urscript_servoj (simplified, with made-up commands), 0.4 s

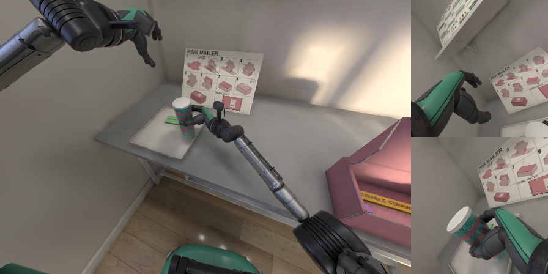R joints 41 4 -43 82 48 -26 57, 577 186 909, -2 97 -25, 100 2 2, 59, tips 14 10 124, 23 84 125, 7 85 125, -10 41 57, -21 40 52. L joints 81 69 -50 124 38 -65 55, 582 247 1149, 61 1 -79, -79 0 -61, 70, tips 15 -5 124, 23 -90 126, 6 -90 125, -10 -40 66, -21 -39 59. Torso joints 215. Base. Head 10 38. Camera 154 16 1264, 67 14 -73, 17 -98 -3
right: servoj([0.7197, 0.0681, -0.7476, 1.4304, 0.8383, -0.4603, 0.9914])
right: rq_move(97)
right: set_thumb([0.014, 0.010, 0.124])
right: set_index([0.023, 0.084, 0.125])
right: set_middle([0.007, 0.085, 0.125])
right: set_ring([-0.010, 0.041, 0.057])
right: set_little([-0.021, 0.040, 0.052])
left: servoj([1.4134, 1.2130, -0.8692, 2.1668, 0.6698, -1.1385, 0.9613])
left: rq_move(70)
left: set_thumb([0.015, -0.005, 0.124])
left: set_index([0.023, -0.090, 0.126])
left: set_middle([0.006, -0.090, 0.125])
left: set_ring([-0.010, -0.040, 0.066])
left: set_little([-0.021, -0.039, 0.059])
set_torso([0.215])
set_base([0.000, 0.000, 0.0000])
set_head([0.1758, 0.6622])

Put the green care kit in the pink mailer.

right: servoj([0.8629, 0.3088, -0.8227, 1.8285, 0.6827, -0.9358, 1.1404])
right: rq_move(137)
right: set_thumb([0.016, 0.033, 0.122])
right: set_index([0.023, 0.072, 0.124])
right: set_middle([0.006, 0.073, 0.123])
right: set_ring([-0.011, 0.043, 0.056])
right: set_little([-0.022, 0.042, 0.051])
left: servoj([1.3358, 1.1604, -0.9603, 1.9870, 0.7637, -1.0559, 0.8296])
left: rq_move(63)
left: set_thumb([0.015, -0.003, 0.125])
left: set_index([0.023, -0.091, 0.126])
left: set_ring([-0.010, -0.040, 0.067])
left: set_little([-0.021, -0.039, 0.060])
set_base([0.000, 0.000, 0.0002])
